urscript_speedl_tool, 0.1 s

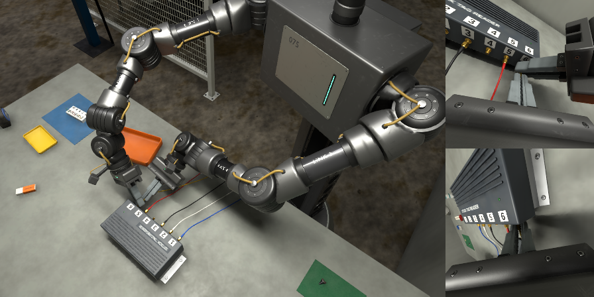R -262 889 435, 34 78 -52, -62 60 50, 8. L -239 888 454, -64 48 -60, -76 -26 60, 2. Base. Camera 1786, 0 81 59, 100 0 0

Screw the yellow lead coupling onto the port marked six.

speedl(in_tool([-0.002, -0.005, 0.009, -0.87, 0.01, -0.18]), a=5) # right
rq_move(203) # right
speedl(in_tool([0.000, 0.000, 0.000, 0.00, 0.00, 0.00]), a=5) # left
rq_move(254) # left
set_base([0.000, 0.000, 0.00])
